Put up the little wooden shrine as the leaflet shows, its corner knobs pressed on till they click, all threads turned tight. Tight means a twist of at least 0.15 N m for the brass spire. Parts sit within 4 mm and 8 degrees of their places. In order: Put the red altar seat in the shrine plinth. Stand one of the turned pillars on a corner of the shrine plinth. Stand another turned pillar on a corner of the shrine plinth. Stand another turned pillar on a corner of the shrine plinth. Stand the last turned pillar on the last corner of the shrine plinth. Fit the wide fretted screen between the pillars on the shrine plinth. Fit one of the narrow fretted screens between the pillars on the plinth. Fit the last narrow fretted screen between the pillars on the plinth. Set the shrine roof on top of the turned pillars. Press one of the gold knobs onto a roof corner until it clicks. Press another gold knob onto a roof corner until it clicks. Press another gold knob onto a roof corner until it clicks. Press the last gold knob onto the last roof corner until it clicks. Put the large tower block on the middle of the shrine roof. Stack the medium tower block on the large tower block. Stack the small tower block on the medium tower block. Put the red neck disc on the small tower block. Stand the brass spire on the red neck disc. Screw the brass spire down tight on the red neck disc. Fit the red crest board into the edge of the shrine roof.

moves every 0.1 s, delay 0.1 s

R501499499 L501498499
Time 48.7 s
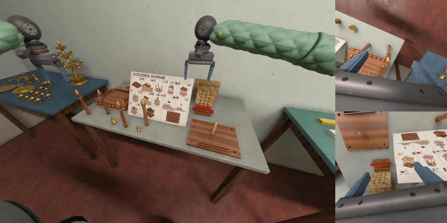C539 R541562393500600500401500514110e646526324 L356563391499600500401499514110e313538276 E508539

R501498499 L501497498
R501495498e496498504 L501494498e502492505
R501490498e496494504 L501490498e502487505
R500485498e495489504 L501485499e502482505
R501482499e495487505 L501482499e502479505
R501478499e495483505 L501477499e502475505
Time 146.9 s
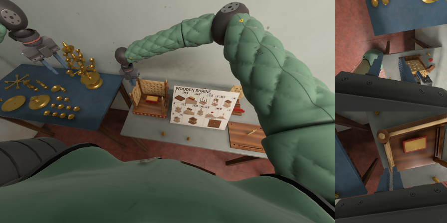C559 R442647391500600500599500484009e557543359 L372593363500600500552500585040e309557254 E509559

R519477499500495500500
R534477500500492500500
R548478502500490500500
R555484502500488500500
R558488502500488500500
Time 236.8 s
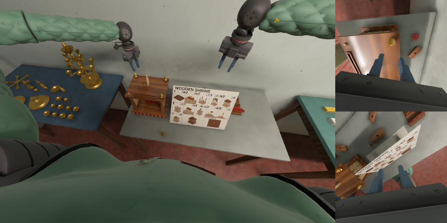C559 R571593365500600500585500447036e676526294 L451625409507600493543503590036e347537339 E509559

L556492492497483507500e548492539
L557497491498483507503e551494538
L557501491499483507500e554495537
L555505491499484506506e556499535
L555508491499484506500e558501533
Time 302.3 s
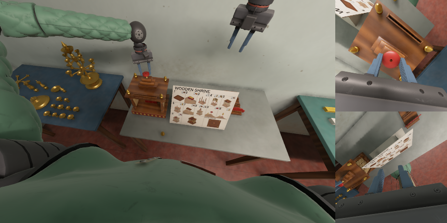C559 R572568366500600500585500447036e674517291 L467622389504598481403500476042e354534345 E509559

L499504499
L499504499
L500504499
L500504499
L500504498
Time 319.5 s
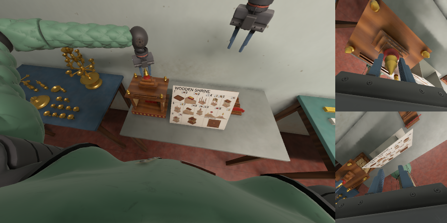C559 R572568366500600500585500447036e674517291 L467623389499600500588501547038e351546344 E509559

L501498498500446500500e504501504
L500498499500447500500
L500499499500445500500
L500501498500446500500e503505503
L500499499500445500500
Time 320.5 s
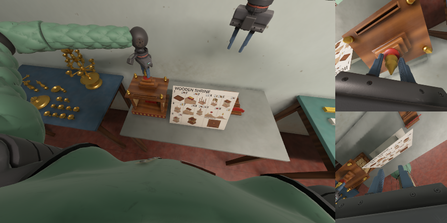C559 R572569366500600500585500447036e674517291 L468624389500600500423500564038e351548344 E509559

L500498499500446500500e504502504
L500498499500447500500
L500498499500446500500
L500499499500445500500e504503504
L500499498500447500500
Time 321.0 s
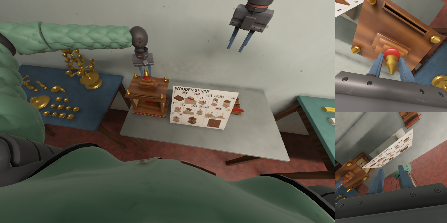C559 R572568366500600500585500447036e674517291 L468623389500600500404500471038e351549343 E509559

L500499498500446500500
L500499499500445500500e504503504
L499499499500446500500
L500498499500447500500
L500499498500462500500
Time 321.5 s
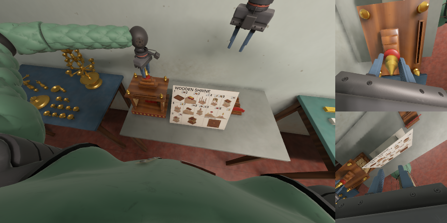C559 R572568366500600500585500447036e674517291 L468623389500600501471500404038e351550343 E509559

L500499499500483500500
L500498499500496500500
L500498499500500500462
hold
hold
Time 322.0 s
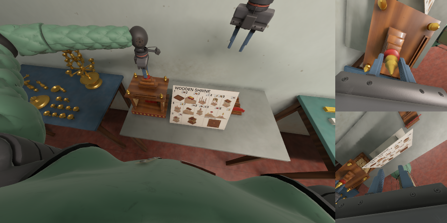C559 R572568366500600500585500447036e674517291 L468623389500600500495500400038e351550343 E509559

hold
hold
hold
L501499499500521500500e505497505
L501499499500543500500
L500499499500553500500
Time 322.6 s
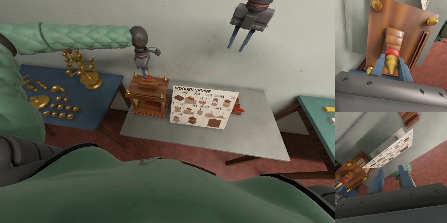C559 R572568366500600500585500447036e674517291 L468623390500600500467500406031e351549344 E509559

L500499499500555500500e504499504
L500499498500555500500
L500499499500555500500
L500499499500554500500e504501504
L500499499500555499500
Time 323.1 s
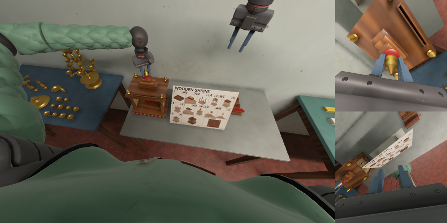C559 R572568366500600500585500447036e674517291 L468623390500600500403500476031e351549344 E509559

L500499498500555499500e504498504
L500499499500555499500
L501499499501555500500
L501499499501553500500e504500505
L500499499500554500500
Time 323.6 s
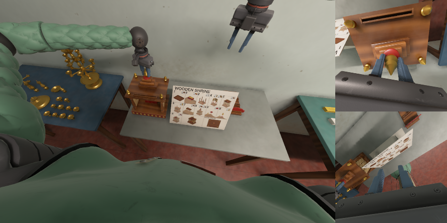C559 R572568366500600500585500447036e674517291 L468624389500600500420500560031e351548344 E509559

Re497502505 L500499499500551500500e505498504
L500499498500540500500
L500499499500527500500
L500499499500520500500
L500499499500518500500
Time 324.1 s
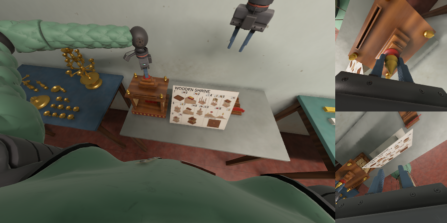C559 R572568366500600500585500447036e674516291 L468623389500600500482500598031e351547344 E509559

L500499498500518500500
L500499499500520500500e504498504
L500499499500532500500
L500499499500546500500
Re497502505 L500499499500553500500e505500504
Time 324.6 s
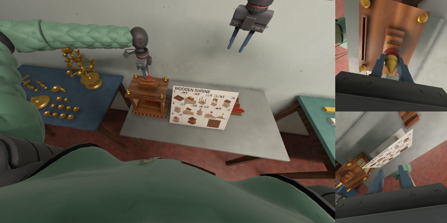C559 R572569366500600500585500447036e674517291 L468624389499600500534501594031e351547344 E509559

L500499499500554500500
L500499499500554500500
L500499499500554500500e504499504
L500499499500555500500
L500499499500554500500
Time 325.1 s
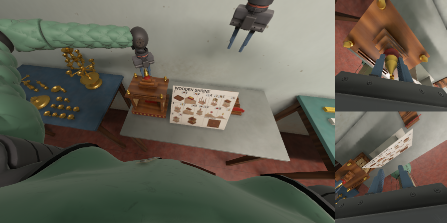C559 R572569366500600500585500447036e674516291 L468624389499600500597501524031e352546344 E509559

Re497503505 L500499499500553500500e505500504
L500499499500555500500
L500499499500554499500e505498504
Re498505506 L500499499500551499510
L500499499500533500507
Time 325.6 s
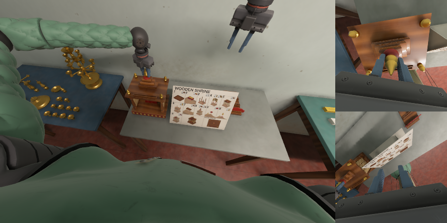C559 R572569366500600500585500448036e674517291 L468625390499600500575501434036e352545344 E509559

L500499498500513500500
hold
L500498498500496500500
L500498498500478500500e504500504
L500499499500458500500
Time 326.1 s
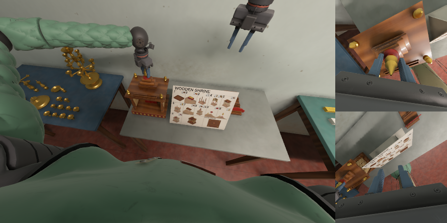C559 R572568366500600500585500447036e674517291 L468624389499600500576501435038e352545344 E509559

L500499499500448500500
Re497504505 L500500499500446500500e505504504
L500498499500445500500
L500498499500445500500
L500498498500447500500e505503504
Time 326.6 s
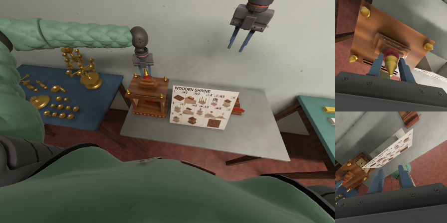C559 R572568366500600500585500447036e674517291 L468623389500600500599500516038e351545344 E509559

L500499498500446500500
L501498499500446500500e504502504
L500499499500446501500
L500498499500446501500
L500499499500446500500e505504504
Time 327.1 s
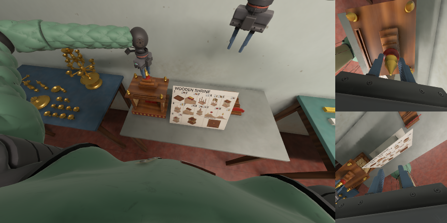C559 R572569366500600500585500447036e674517291 L468624389499600500532501595038e351547344 E509559

L500499499500447500500
L500499499500445500500e505502503
L500499498500445500500
L500498499500447500500
L500498499500446500500e505503504
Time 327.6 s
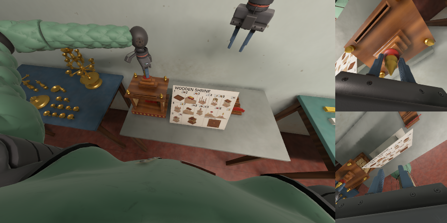C559 R572568366500600500585500447036e674516291 L468623389500600500439500580038e351548344 E509559

L500499498500446500500
L501498499500446500500e504502504
L500499499500447500500
L500498499500446500500
L500499498500447500500e504502504
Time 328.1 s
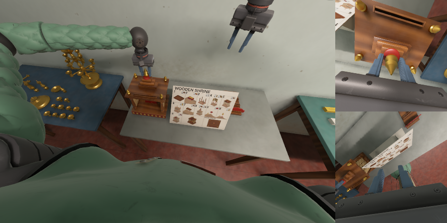C559 R572568366500600500585500447036e674517291 L468624389500600500400500503038e351549344 E509559

L500499499500447500500
L500498499500445500500
L500498499500445500500e505506504
L500499498500446500500
L500499499500446500500e504502504
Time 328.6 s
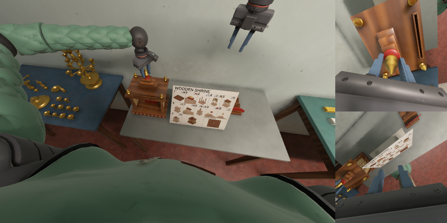C559 R572568366500600500585500447036e674517291 L468623389500600500441500419038e351550343 E509559

L500499499500449500500
L500498499500467500500
hold
L500499499500498500500
L500499499500500500462
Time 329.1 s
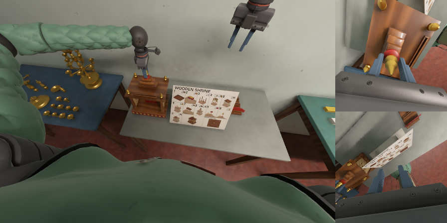C559 R572567366500600500585500447036e674516291 L468623389500600500496500400038e351550343 E509559

hold
hold
hold
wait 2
L500498499501522500500
L500498499501544500500e505500504
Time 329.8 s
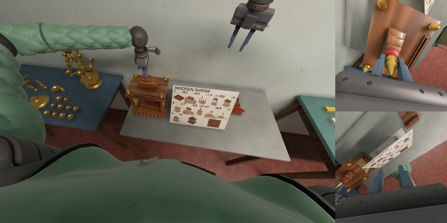C559 R572567366500600500585500447036e674516291 L468623389500600500496500400030e351550343 E509559

L500499499500553500500
L500499499500553500500e505497505
L500499498500555500500
L500499499500555500500
L500499499500554500500e505497505
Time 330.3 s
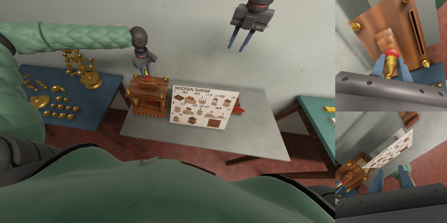C559 R572567366500600500585500447036e674516291 L468623389500600500414500449030e351549344 E509559

L500499499501553500500
L500499499501553500500
L500499499500555500500e505502505
L500499499500554500500
L500499499500554500500e505499505
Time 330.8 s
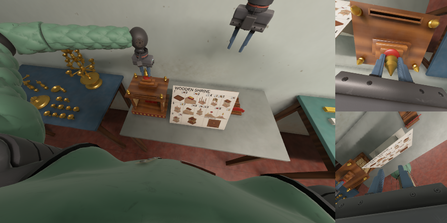C559 R572568366500600500585500447036e674517291 L468624390500600500410500543030e351548344 E509559

L500499499500554500500
Re497501505 L501499499500554500500e505498505
L500499498500555500500
L500499499500554500500e504500504
L500499499500554499500
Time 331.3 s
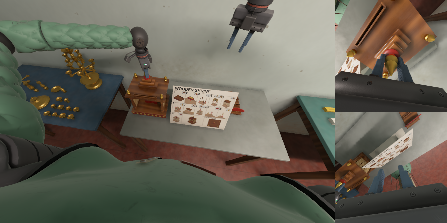C559 R572568366500600500585500447036e674516291 L468624389500600499476501597030e351547344 E509559

L501499499500553499500e504498504
L500499499501555500500
L500499499501555500500
Re497503505 L500499498500554500500e505500504
L500499499500554500500
